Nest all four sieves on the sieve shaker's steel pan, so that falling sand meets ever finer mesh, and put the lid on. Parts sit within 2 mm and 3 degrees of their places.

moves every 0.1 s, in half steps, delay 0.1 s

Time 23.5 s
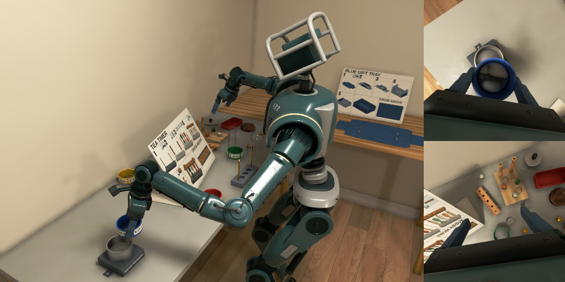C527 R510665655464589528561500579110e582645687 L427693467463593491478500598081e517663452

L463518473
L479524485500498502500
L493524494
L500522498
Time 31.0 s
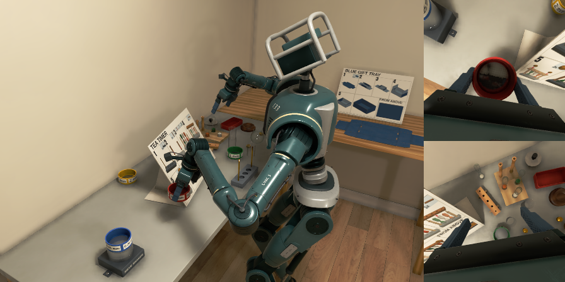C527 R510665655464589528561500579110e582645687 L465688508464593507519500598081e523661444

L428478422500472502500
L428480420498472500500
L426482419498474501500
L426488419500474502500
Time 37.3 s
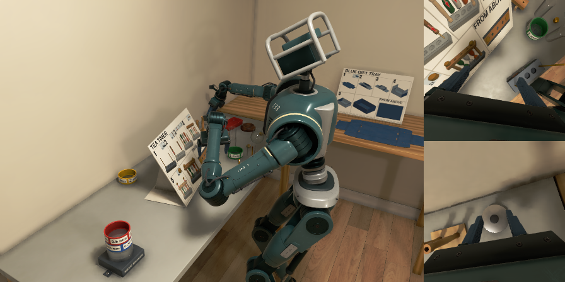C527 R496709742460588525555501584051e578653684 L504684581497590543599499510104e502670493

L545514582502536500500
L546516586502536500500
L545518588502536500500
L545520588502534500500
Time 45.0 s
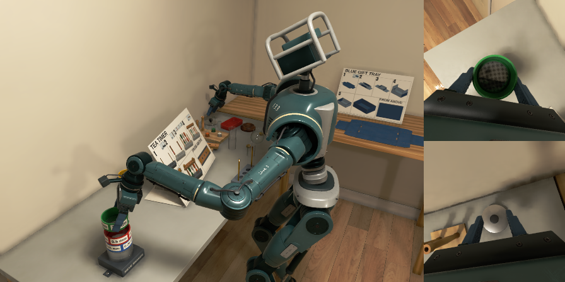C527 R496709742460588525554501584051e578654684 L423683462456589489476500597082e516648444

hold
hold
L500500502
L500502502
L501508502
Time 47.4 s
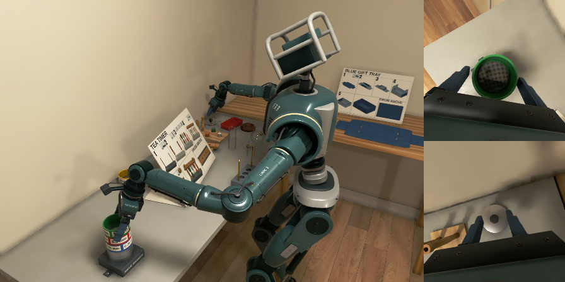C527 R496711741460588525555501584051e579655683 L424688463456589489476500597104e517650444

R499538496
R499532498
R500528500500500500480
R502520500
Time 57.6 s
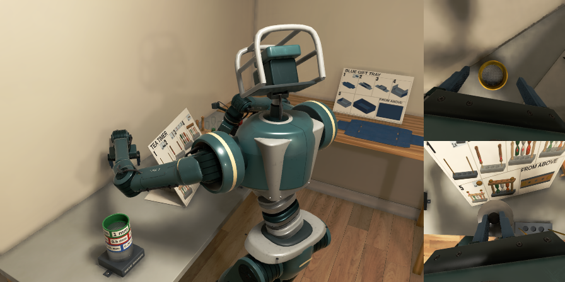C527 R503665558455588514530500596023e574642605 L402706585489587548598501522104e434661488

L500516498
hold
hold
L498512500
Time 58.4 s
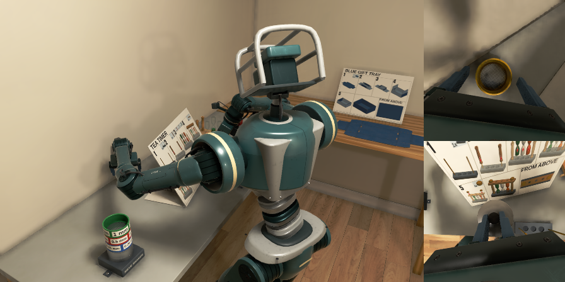C527 R503665558455588514530500596023e574642605 L402716585489587548598501522104e436664488

L498524500
L500512500
hold
hold
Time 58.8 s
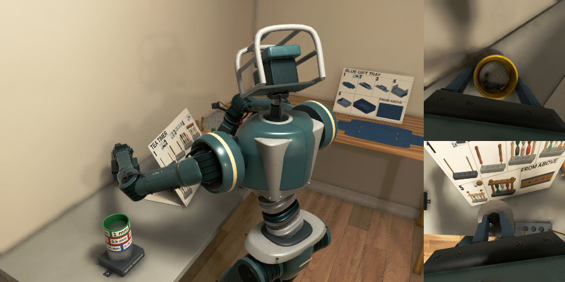C527 R503665558455588514530500596023e574642605 L402720585489587548598501522089e436665489

L500500500500500500481
hold
hold
hold
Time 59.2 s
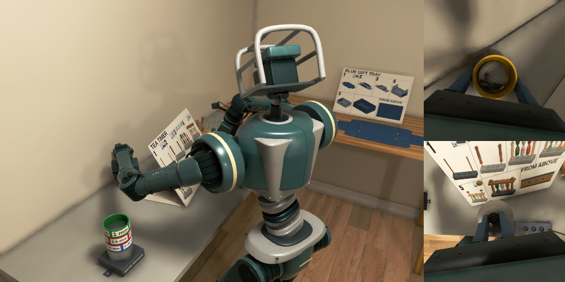C527 R503665558455588514530500596023e574642605 L402720585489587548598501522082e436665489

hold
hold
L500480498
L501458496500498500500
L500434490500492500500
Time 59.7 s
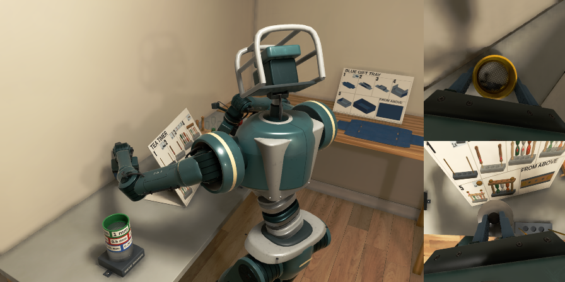C527 R503665558455588514529500596023e574642605 L402716584488587548597501523082e435664488

L503418480498488500500
L504408474498484500500
L504410472500480500500
L504410472500478500500
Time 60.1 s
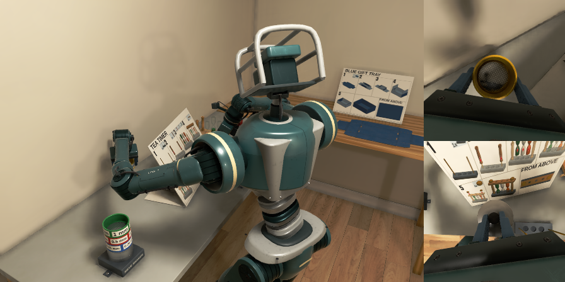C527 R503665558455588514529500596023e574642605 L403697579482587546594501534082e430658481

L505410470500476498500
L502410472500478498500
L502414472498480500500
L503424476498484500500
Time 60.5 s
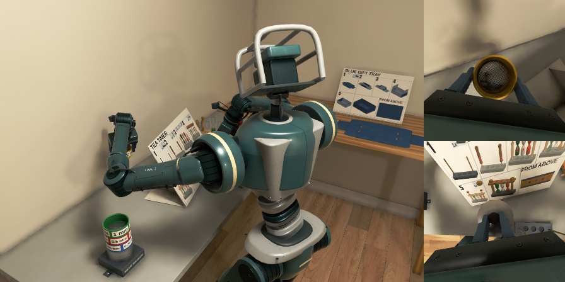C527 R503665558455588514530500596023e574642605 L404677572475587543587500550082e427651478

L502438482500488500500
L503456488500492500500
L502470490500494500500
L501486496
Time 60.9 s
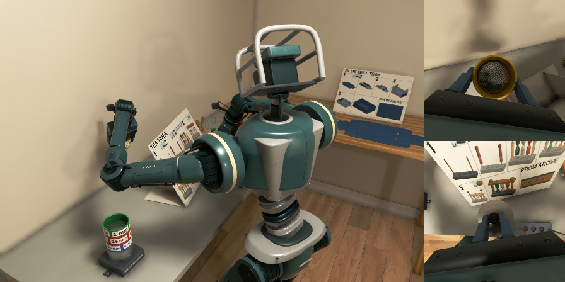C527 R503665558455588514530500596023e574642605 L405666569472587541583500556082e426647478

L500496500
hold
L500500500
B500500501
B500501507
B500502517
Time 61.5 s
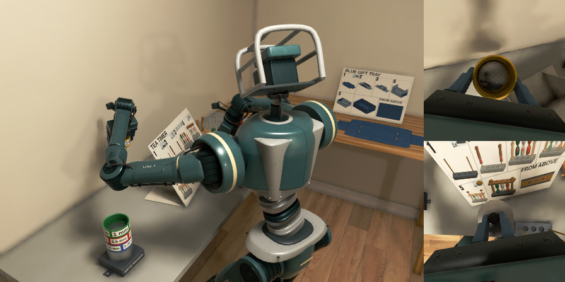C527 R503665558455588513529500596023e573642606 L404666569472587541583500556082e426647477

B499504530
B499506542
B499507552
B499508559
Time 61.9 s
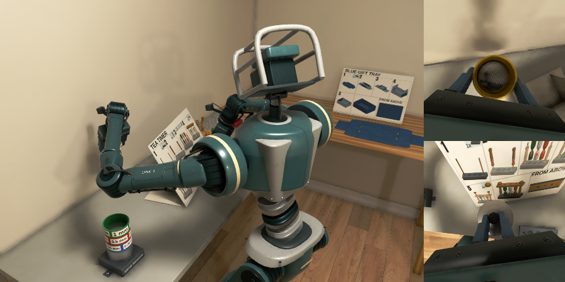C527 R494665551454588509519500598023e557642605 L395666551468587538576500565082e427647460

B498509567
B498509571
B498510574
B498510574
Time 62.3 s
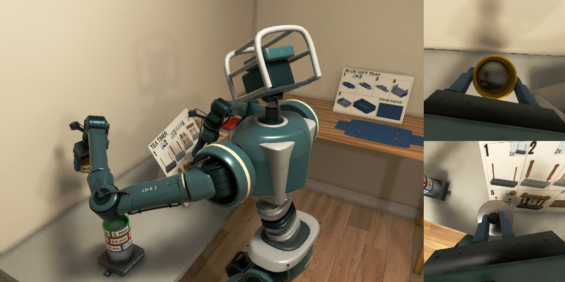C527 R480665534453589499498500600023e528642600 L383666513461587530561500579082e433647429

B498510572
B499509568
B499508561
B499507554
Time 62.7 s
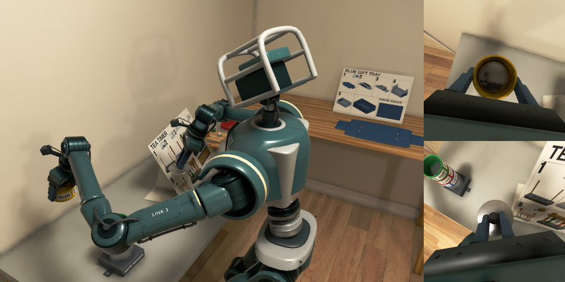C527 R468665513455589489476500597023e502642589 L378666472455587521542500591082e445647402

B499506544
B499504533
B499503521
B500501509
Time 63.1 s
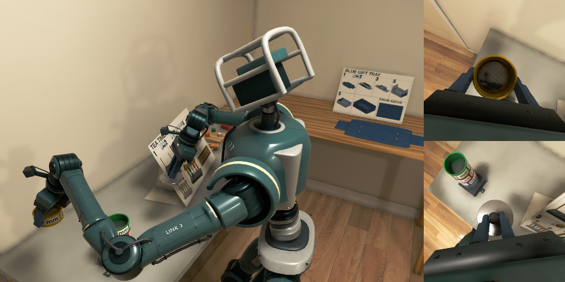C527 R464665501457589483464500593023e490642581 L380666448453587515531500595082e453647389

hold
hold
hold
hold
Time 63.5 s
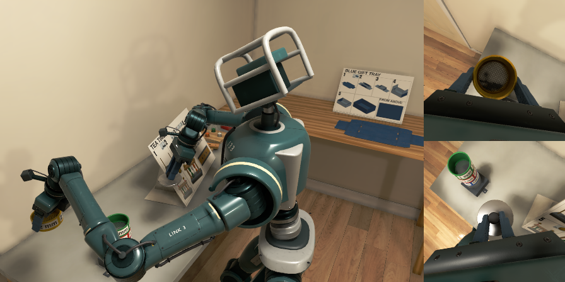C527 R464665500457588483464500593023e490642581 L380666447453587515530500595082e453647389

hold
hold
L521502507
L545506517500502500500
L570504526500504500500
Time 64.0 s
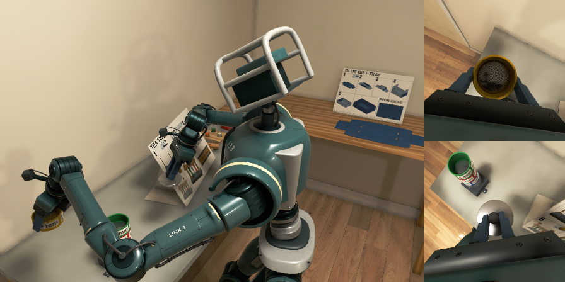C527 R464665500457588483464500593023e490642581 L383666449453587515530500595082e455648388

L588500535500506500500
L596500537500506498500
L598500537500506498500
L598504539500506498500
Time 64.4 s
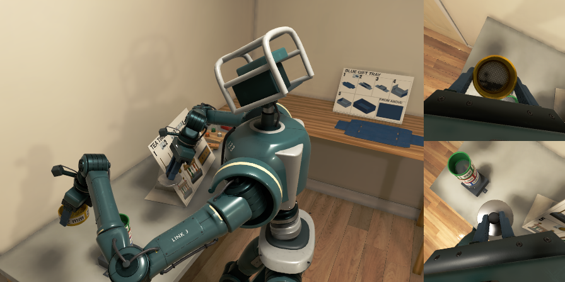C527 R464665500457588483464500593023e490642581 L403667456453587517534500594082e457650384

L592510536500506498500
L577524530500506500500
L557538521
L530540513500502498500
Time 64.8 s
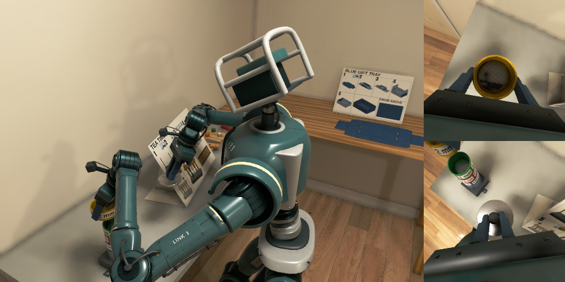C527 R464665500457588483464500593023e490642581 L421670463454587519538499592082e458654385

L509532504
L502518500
hold
hold
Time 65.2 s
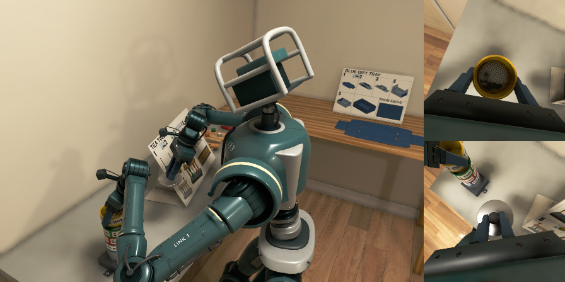C527 R464665500457588483464500593023e490642581 L424676464455587520539499592082e459656384

L500508500
L502514500
L502516499
L500514498
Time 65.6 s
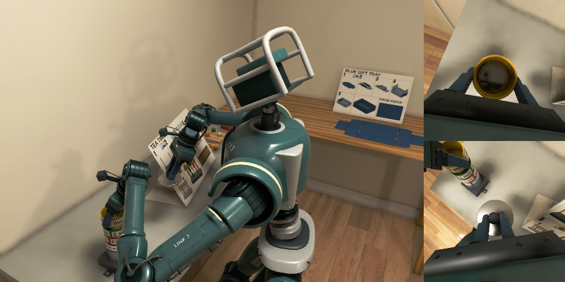C527 R464665500457588483464500593023e490642581 L424678464455587520539499592082e460657383

L500512500
L500510500
hold
hold
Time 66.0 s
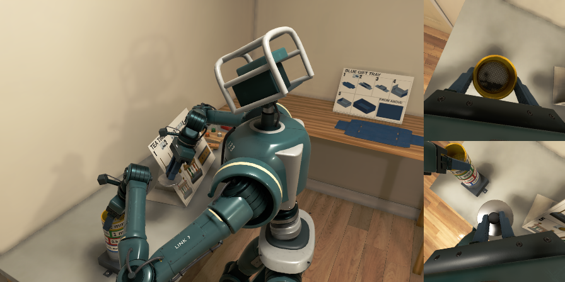C527 R464665500457588483464500593023e490642581 L424680464455587520539499592082e461657383

L500504500500500500522
hold
hold
hold
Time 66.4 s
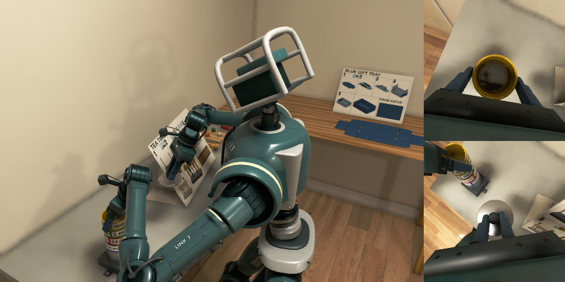C527 R464665500457588483464500593023e490642581 L424681464455587520539499592100e461658383

L500498500
hold
hold
hold
R487500487 L500476500500498500500
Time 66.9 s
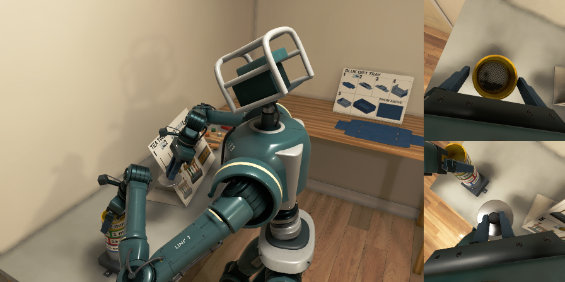C527 R464665500457588483464500593023e490642581 L424681464455587520539499592104e461657383

R471498473500498500500 L496452493500496500500
R455496457500494500500 L477448466499490498500
R443492444500494500500 L457454437499482496500
R437488436498494500500 L445468418499476496500
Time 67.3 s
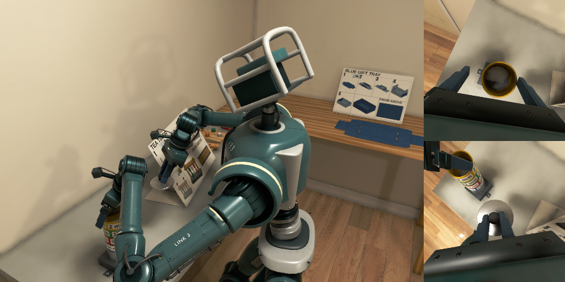C527 R455664491458589482461500592023e484640573 L419670457455588516531499595104e460652381

R437486436498492501500 L441486410499474496500
R444486442500492502500 L439496410499474496500
R452488452500492502500 L441498410499474496500
R465492465 L449494420499478496500
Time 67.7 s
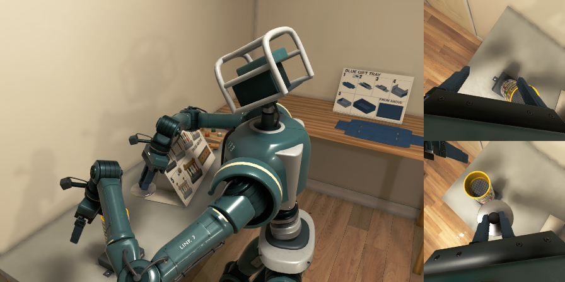C527 R442662478459589479455500590023e478637561 L406668437456590506511499599104e464648374

R477494476 L456492432499482498500
R488496489498498501500 L470492454498488500500
R497498497 L480492471500494500500
R500500502500500500500 L489494485
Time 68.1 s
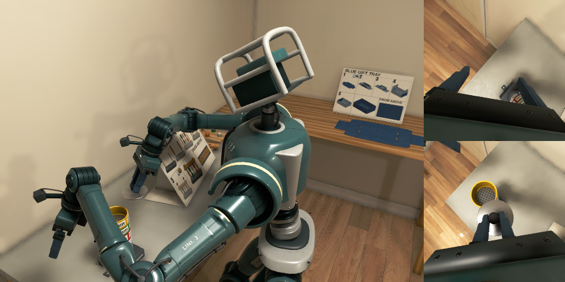C527 R439661475458588478454501589023e477637558 L398666425457590501502499600104e466646372

R500500500 L497498495500498500500
hold
hold
hold
hold
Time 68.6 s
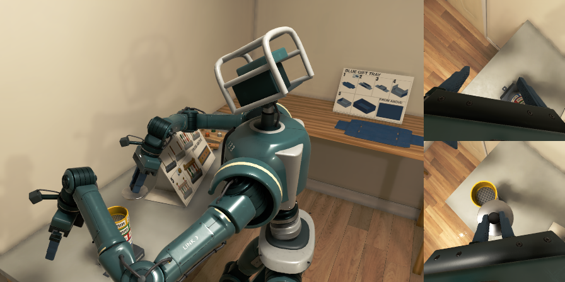C527 R439661475459588478454501589023e477637558 L397666425457590501501499600104e466646372

R488496489500498500500
R475494476
R464494461500496500500
R455496455500494500500
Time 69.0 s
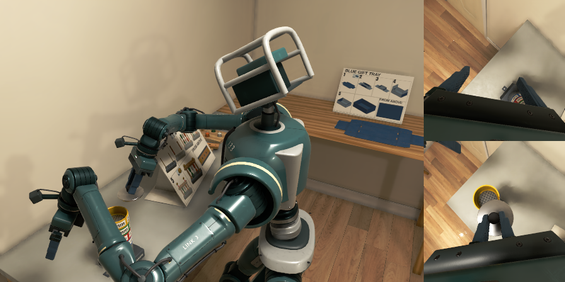C527 R434660470459589477453501588023e475635552 L397666425457590501501499600104e466646372

R455504455
R461512462498496501500
R473520473
R485528484 L500500500
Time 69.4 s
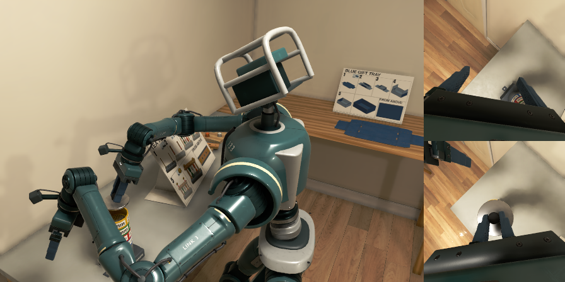C527 R426663462460588476450501587023e474635544 L397666425457590501501499600104e466646372

R494526492
R499520498
R500520500
R500518500
